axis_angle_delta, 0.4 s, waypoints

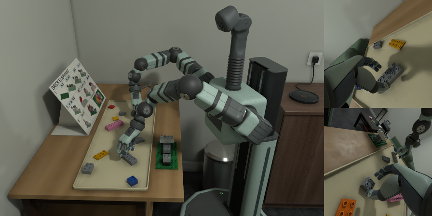R 397 -334 827, -1 0 -100, 18 98 0, 42, tips 13 12 104, 20 66 105, 5 67 105, -8 34 56. L 524 -26 828, 0 0 -100, -91 -42 0, 42, tips 13 -12 104, 20 -66 105, 6 -67 105, -8 -34 55. Base. Camera 674 980 1586, -26 -84 -48, -96 29 0

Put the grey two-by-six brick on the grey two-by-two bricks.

right position: 0.0 0.0 0.0; gripper: 4.2; thumb: 0.0 0.0 0.0; index: 0.0 0.0 0.0; middle: 0.0 0.0 0.0; ring: 0.0 0.0 0.0
left position: -0.2 0.3 -1.6; rotation: 0.11 0.11 0.99 0.5; gripper: 4.2; thumb: 0.0 -0.1 0.0; index: 0.0 0.1 0.0; middle: 0.0 0.1 0.0; ring: 0.0 0.0 0.0
base: 0.0 0.0 0.0
